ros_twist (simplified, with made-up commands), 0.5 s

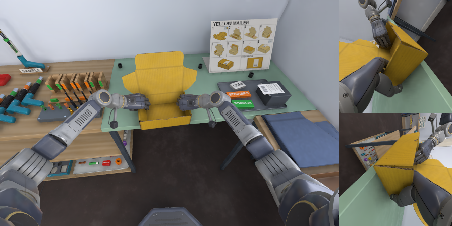R 648 -103 783, 70 5 -72, -10 99 -2, 3, tips 14 33 124, 19 52 125, 4 52 124, -13 52 122, -28 51 110. L 627 124 789, 47 -5 -88, -10 99 -11, 36, tips 15 -22 124, 21 -74 125, 4 -72 125, -13 -72 122, -28 -74 109. Base. Camera 106 -2 1400, 62 -3 -78, -4 -100 0

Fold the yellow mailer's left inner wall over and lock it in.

right_twist: {linear: {x: 0.000, y: 0.000, z: 0.000}, angular: {x: 0.00, y: 0.00, z: 0.00}}
right_gripper: {position: 0.000}
right_thumb: {thumb_x: 0.000, thumb_y: 0.000, thumb_z: 0.000}
right_index: {index_x: 0.000, index_y: 0.000, index_z: 0.000}
right_middle: {middle_x: 0.000, middle_y: 0.000, middle_z: 0.000}
right_ring: {ring_x: 0.000, ring_y: 0.000, ring_z: 0.000}
right_little: {little_x: 0.000, little_y: 0.000, little_z: 0.000}
left_twist: {linear: {x: -0.004, y: -0.016, z: -0.004}, angular: {x: 0.11, y: 0.32, z: -0.02}}
left_gripper: {position: 0.035}
left_thumb: {thumb_x: 0.000, thumb_y: 0.000, thumb_z: 0.000}
left_index: {index_x: 0.000, index_y: 0.000, index_z: 0.000}
left_middle: {middle_x: 0.000, middle_y: 0.000, middle_z: 0.000}
left_ring: {ring_x: 0.000, ring_y: 0.000, ring_z: 0.000}
left_little: {little_x: 0.000, little_y: 0.000, little_z: 0.000}
cmd_vel: {linear: {x: 0.000, y: 0.000}, angular: {z: 0.000}}
